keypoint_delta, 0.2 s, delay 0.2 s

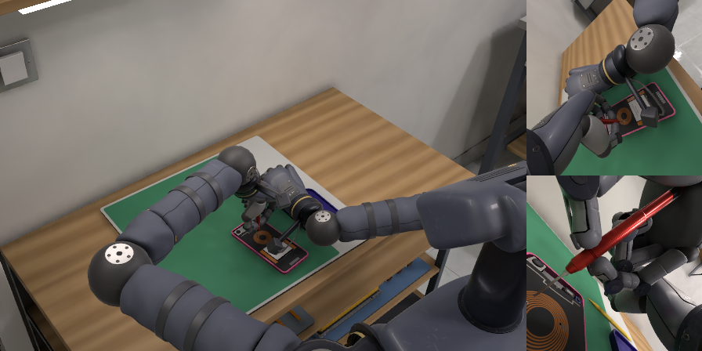R 26 961 1057, -26 64 73, -52 -72 45, 0, tips 35 65 102, 21 42 64, 5 40 64, -10 38 59, -22 38 55. L 7 947 912, -18 98 -11, -59 -20 -78, 0, tips 18 -36 107, 18 -57 108, 6 -45 63, -11 -43 56, -22 -42 51. Base. Camera 1796, 2 66 75, 100 -2 0

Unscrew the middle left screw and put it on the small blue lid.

R500500500t500500500i500500501m500500500r500500500l500500500 L504501485488501547503501523t501493496i501505497m500500500r500500500l501500500 B500500500
